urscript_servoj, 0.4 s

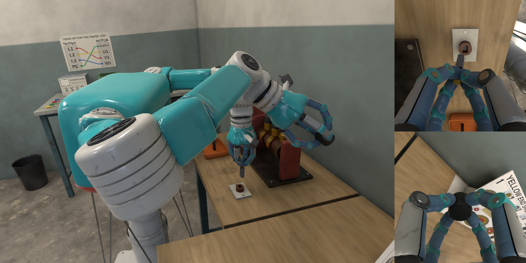R joints 87 82 -59 125 -118 77 -36, 534 -293 275, 79 -3 -62, 14 -97 22, 23, tips 0 -17 121, 17 0 122, 0 19 122, -19 0 122. L joints 100 5 -70 74 -89 92 -30, 388 -118 106, 1 0 -100, -48 -88 0, 1, tips 0 3 121, 7 0 122, 0 -11 124, -6 0 122. Torso joints 338. Base. Camera 320 -767 505, -8 91 -40, 100 6 -8
servoj([1.5193, 1.4245, -1.0284, 2.1799, -2.0653, 1.3372, -0.6244]) # right
rq_move(208) # right
set_thumb([0.000, -0.017, 0.121]) # right
set_index([0.017, 0.000, 0.122]) # right
set_middle([0.000, 0.019, 0.122]) # right
set_ring([-0.019, 0.000, 0.122]) # right
servoj([1.7492, 0.0910, -1.2211, 1.2981, -1.5547, 1.6137, -0.5236]) # left
rq_move(253) # left
set_thumb([0.000, 0.003, 0.121]) # left
set_index([0.007, 0.000, 0.122]) # left
set_middle([0.000, -0.011, 0.124]) # left
set_ring([-0.006, 0.000, 0.122]) # left
set_torso([0.338])
set_base([0.000, 0.000, 0.0000])

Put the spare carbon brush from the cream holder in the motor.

servoj([1.5197, 1.4235, -1.0285, 2.1796, -2.0654, 1.3380, -0.6244]) # right
rq_move(239) # right
set_thumb([-0.001, -0.004, 0.114]) # right
set_index([-0.003, 0.003, 0.111]) # right
set_middle([-0.005, -0.008, 0.105]) # right
set_ring([0.010, 0.002, 0.103]) # right
servoj([1.8567, 0.1737, -1.1351, 1.1963, -1.4653, 1.7287, -0.6554]) # left
rq_move(255) # left
set_thumb([0.000, -0.027, 0.091]) # left
set_index([-0.032, 0.000, 0.074]) # left
set_middle([0.000, 0.034, 0.071]) # left
set_ring([0.034, -0.002, 0.073]) # left
set_base([0.000, 0.000, 0.0003])
